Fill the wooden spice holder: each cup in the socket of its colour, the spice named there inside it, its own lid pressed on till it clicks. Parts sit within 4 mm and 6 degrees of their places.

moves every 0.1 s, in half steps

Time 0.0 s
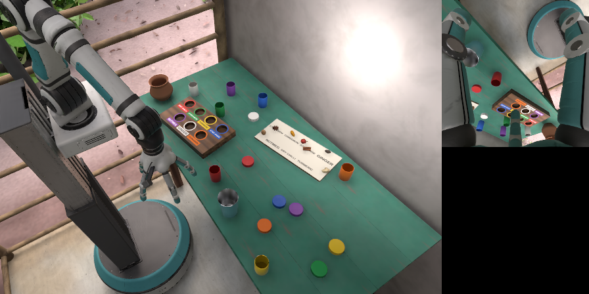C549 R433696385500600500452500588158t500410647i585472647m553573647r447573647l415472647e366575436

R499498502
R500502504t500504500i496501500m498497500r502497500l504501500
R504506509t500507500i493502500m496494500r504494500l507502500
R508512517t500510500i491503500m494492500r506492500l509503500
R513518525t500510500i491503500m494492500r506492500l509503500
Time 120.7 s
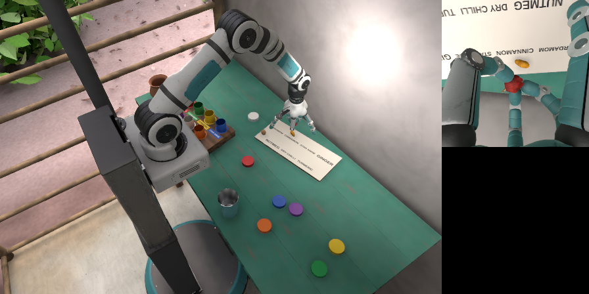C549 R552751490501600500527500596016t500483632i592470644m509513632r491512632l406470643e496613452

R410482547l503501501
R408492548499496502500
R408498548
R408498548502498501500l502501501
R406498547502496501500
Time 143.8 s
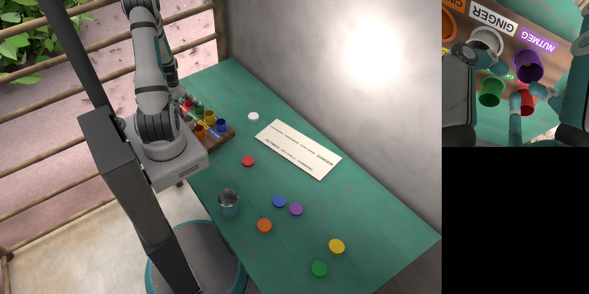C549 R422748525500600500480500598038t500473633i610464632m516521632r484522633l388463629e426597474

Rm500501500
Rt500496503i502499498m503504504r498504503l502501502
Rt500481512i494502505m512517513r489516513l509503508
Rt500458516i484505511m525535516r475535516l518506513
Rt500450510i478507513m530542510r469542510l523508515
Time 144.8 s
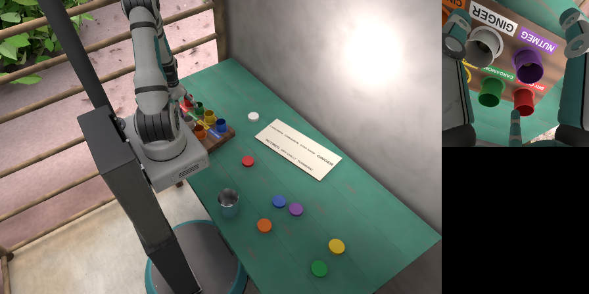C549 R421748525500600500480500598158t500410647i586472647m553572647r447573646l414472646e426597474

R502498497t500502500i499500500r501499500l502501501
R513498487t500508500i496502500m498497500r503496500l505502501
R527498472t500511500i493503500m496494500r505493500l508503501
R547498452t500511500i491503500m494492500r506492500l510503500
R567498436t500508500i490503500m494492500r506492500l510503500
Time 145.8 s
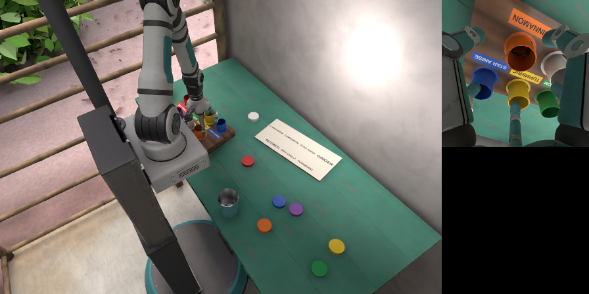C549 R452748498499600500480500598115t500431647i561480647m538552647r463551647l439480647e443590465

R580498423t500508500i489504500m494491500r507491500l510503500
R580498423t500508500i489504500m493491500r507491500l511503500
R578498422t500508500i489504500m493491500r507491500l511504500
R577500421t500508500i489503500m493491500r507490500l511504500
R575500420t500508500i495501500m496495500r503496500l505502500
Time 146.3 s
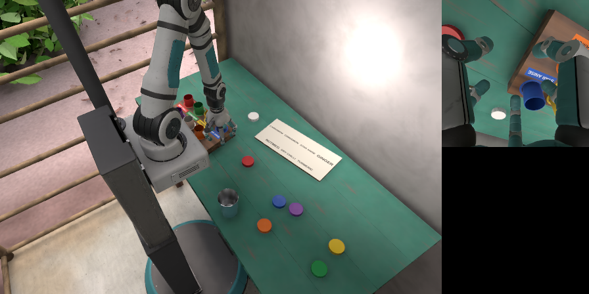C549 R474748477499600500480500598084t500444647i545485647m528539647r473537647l455485647e458587455

R573498419t500509500i495502500m497496500r503496500l505502500
R573498416t500510500m497496500l504501500
R571498415t500502499i497501499m498497499r502497499l503501499
R569498414t500504499i492503498m494492498r505493498l509503498
R568498413t500503500i499500500m499499500r500499500l501500500
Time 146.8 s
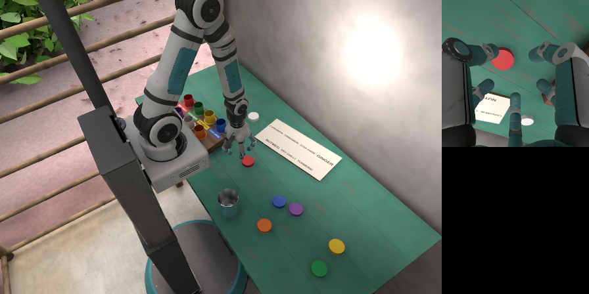C549 R493748454499600500480499598068t500453646i538488646m523532646r477532646l462488646e472587441

R567498410t500505500
R565500409t500502501i503499501m502503501r497503501
R564500408t500502500r499502500
R562498407t500501500
R560498406
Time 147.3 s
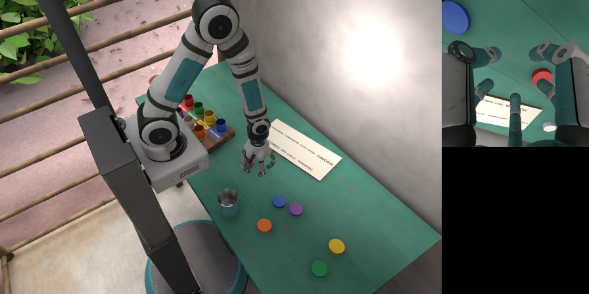C549 R511748429500600501480499598069t500457647i540487647m525534647r475534646l460487647e482588424

R557500403
R555500402
R553498403
R551498402
R549498401
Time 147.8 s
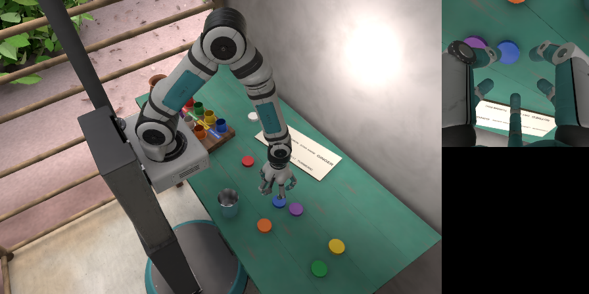C549 R524748406500600501480499598069t500457647i540487647m525534647r475534646l460487647e487591407

R547498400
R545500400
R543498399
R541498398
R540498400
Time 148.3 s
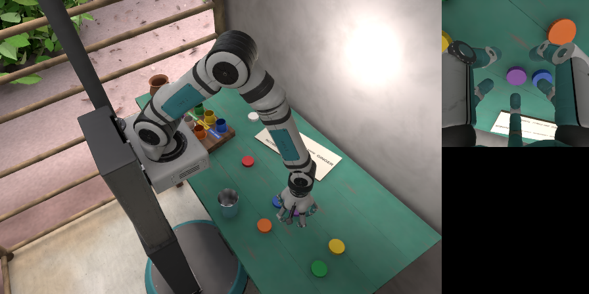C549 R539748375500600501480499598069t500457647i540487647m525534647r475535646l460487647e491596392

R540498400
R540500400
R539504402
R539508402
R537520409
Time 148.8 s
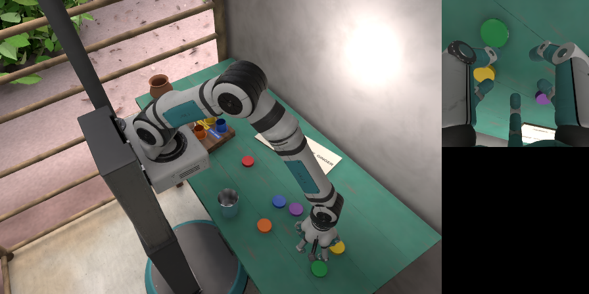C549 R550750347500600500480499598069t500457647i540487647m525534647r475535646l460487647e494606378

R532534421
R521540445
R510536473
R502522494
hold
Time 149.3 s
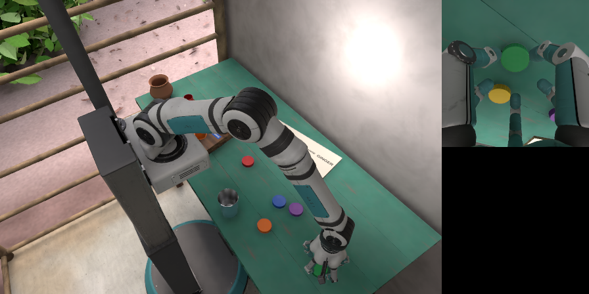C549 R555759337500600500480500598069t500457647i540487647m525534647r475535646l460487647e499618371

R497498501
hold
hold
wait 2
R497498505
hold
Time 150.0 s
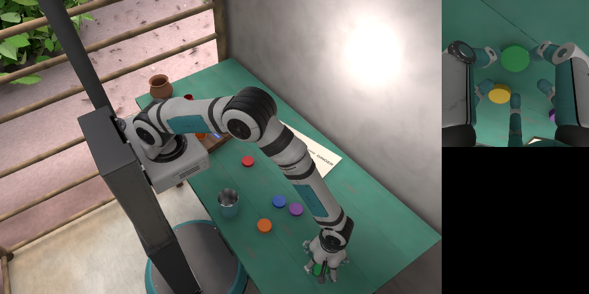C549 R555759337500600500480500598069t500457647i540487647m525534647r475535646l460487647e499618371

R496496502
hold
R497498501
R497502501
R497514501
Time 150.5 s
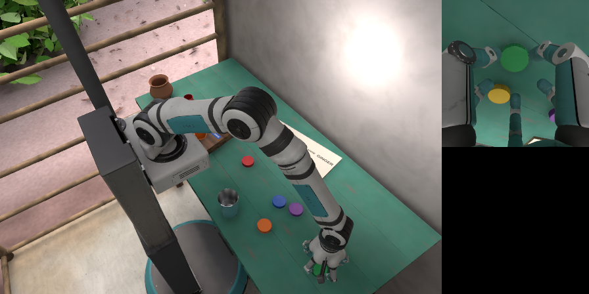C549 R554760337500600500480500598069t500457647i540487647m525534647r475535646l460487647e499618371

R497528501
R499542502
R499548502
R499544502
R497534501t500502500i498501500m498498500r501499500l502501500
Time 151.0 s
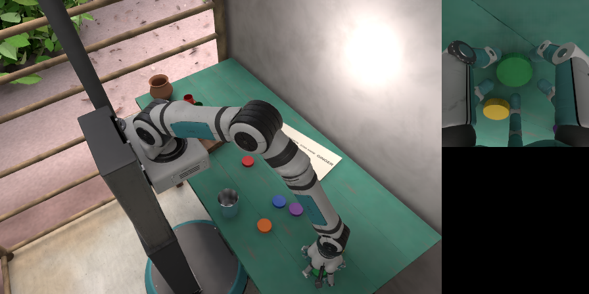C549 R555770337500600500480500598069t500457647i540487647m525534647r475535646l460487647e502626369

R497522501t500505500i495502500m497495500r503496500l505502500
R497514501t500505500
R498506499t500505500i495501500m497495500r503496500l505502500
Rt500505500i495501500m497495500r503496500l505502500
Rt500505500i495501500m497495500l505501500
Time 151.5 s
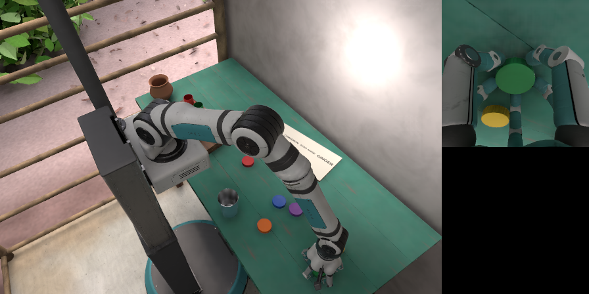C549 R555774337500600500480500598056t500465647i534489647m521528647r479530646l466489647e503629368

Rt500505500i495502500m496495500r503496500l505501500
Rt500501500i495502500m499500499r499500500l500500499
Rt500505498i494502498m495494497r503495498l507503497
Rt500511495i486504494m490486493r509488494l516505493
Rt500516493i479506489m486479489r514481490l524508489
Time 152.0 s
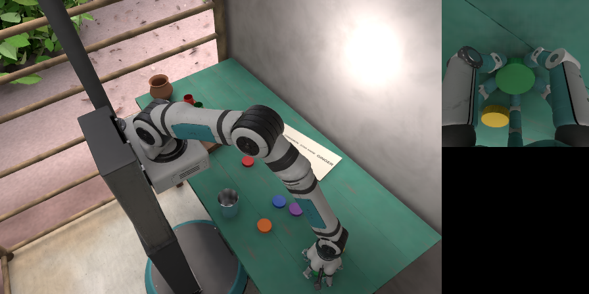C549 R554774337500600500480500598050t500468646i530490647m519527647r480528646l468490646e503629368

R499492502t500516493i478507489m486479488r514481490l524508489
R498474503
R496452507m486480489
R491424513
R487406525
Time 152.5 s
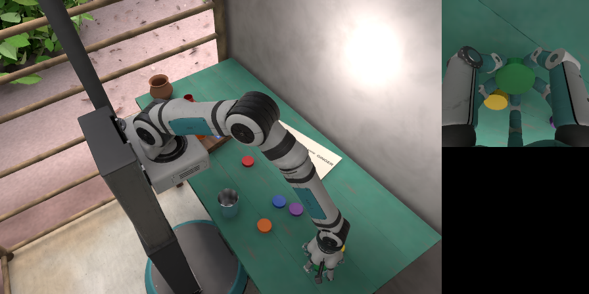C549 R554765339500600500480500598049t500468646i530490646m519526646r480527646l468490646e500621371

R476408544
R467422562
R461444580
R456466591
R455484597
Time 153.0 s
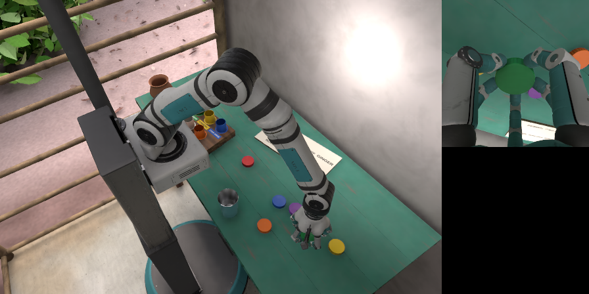C549 R544746359500600499480501598049t500468646i530490646m519526646r480527646l468490646e491601383

R454494599
R451498599
R451498599
R454498599
R452500597
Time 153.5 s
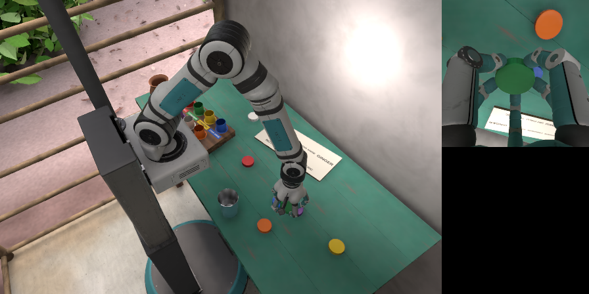C549 R533746384500600499480501598049t500468646i530490646m519526646r480527646l468490646e488592396

R452500597
R452498597
R450498596
R450498596
R450498596
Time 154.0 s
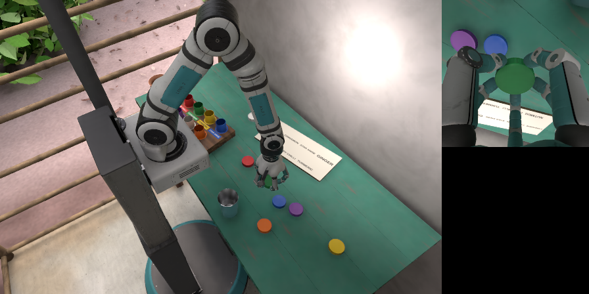C549 R518746414500600499480501598049t500468646i530490646m519526646r480527646l468490646e484588411

R449498595
R449498595
R450500594
R450500594
R447498594
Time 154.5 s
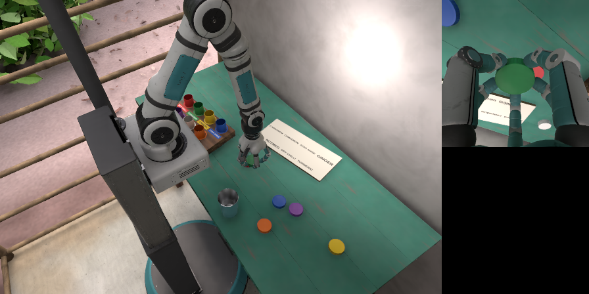C549 R505746438500600499480501598049t500468646i530490646m519526646r480527646l468490646e478586428

R447498594
R447498594i479506489m487480489l523507490
R447498594
R446498591
R446500591
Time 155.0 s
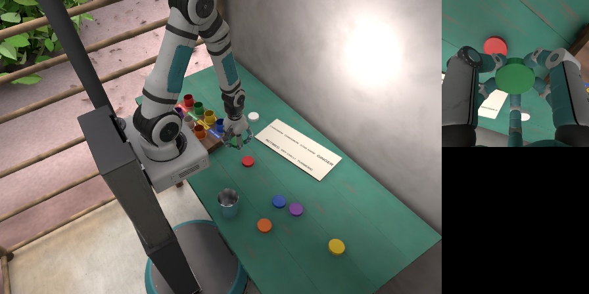C549 R488746466500600499480501598049t500468646i530490646m519526646r480527646l468490646e468586444

R445500593
R445498593
R445498593
R445498590
R445498590
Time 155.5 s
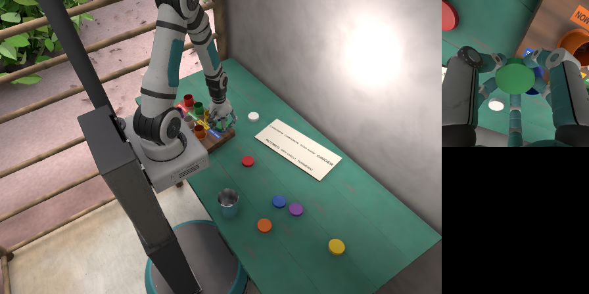C549 R473746492501600499480501598049t500468646i530490646m519526646r480527646l468490646e457588457

R444498592
R442498591
R443498589
R443498589
R443498589
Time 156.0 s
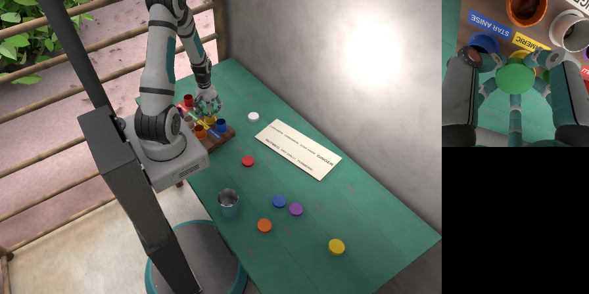C549 R457746518500600499480501598049t500468646i530490646m519526646r480527646l468490646e446593468

R443498589
R446498584
R450498575
R463498555
R477498533
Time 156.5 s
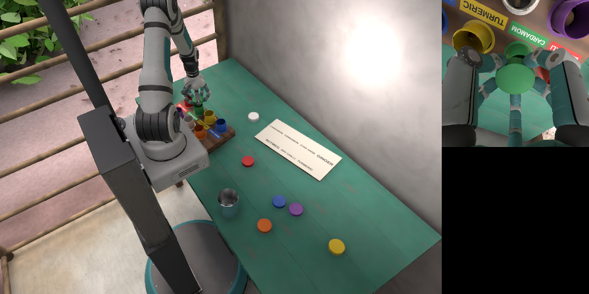C549 R444746537500600499480501598049t500468646i530490646m519526646r480527646l468490646e438600477

R489498514
R496498502
hold
hold
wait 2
R502498494
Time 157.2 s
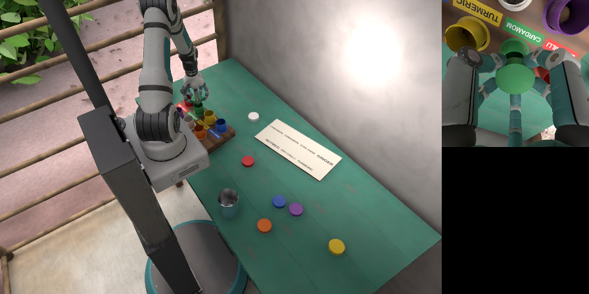C549 R443746539500600500480500598049t500468646i530490646m519526646r480527646l468490646e438601478

hold
hold
R500498496
hold
Rt500516493i479507490m488480490r512481490
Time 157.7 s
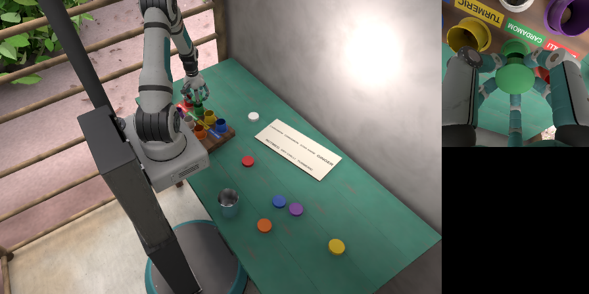C549 R443746539500600500480500598049t500468646i530490646m519526646r480527646l468490646e438601478

R499504497
R499514497
R499520497
R499522497
R499524497
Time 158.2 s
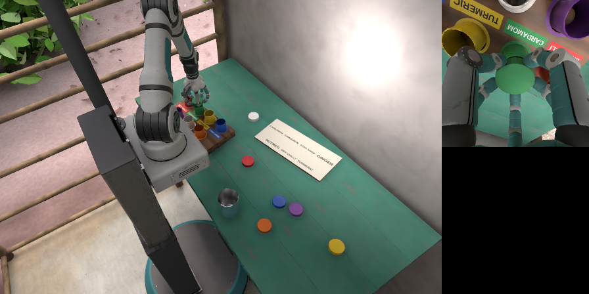C549 R443750538500600500480500598049t500468646i530490646m519526646r480527646l468490646e438604480

R499526497
R499524497
R499524497
R499520497
R499518497
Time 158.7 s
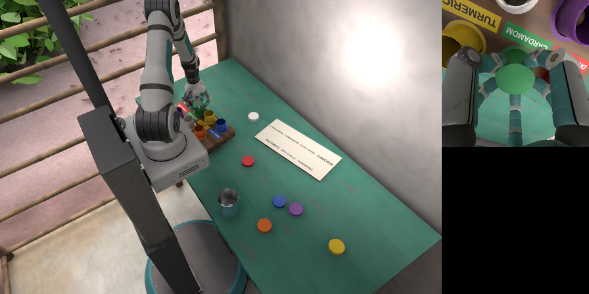C549 R443756539500600500480500598049t500468646i530490646m520526646r480527646l469490646e438608483

R499518497
Rm485481489r513483491
hold
hold
R500506496t500508497i489504496m493490496r507491496l512504496
